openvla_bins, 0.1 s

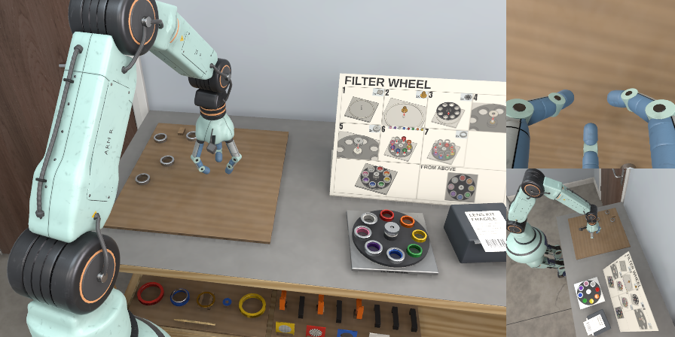R -88 -9 1211, 2 78 62, -86 -30 41, 45, tips 0 -30 147, 26 16 146, -26 15 147. Base. Camera 829, -2 -78 -63

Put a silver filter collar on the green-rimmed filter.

113 122 136 128 131 129 80 128 128 128 128 128 128 128 128 128 128 128 128
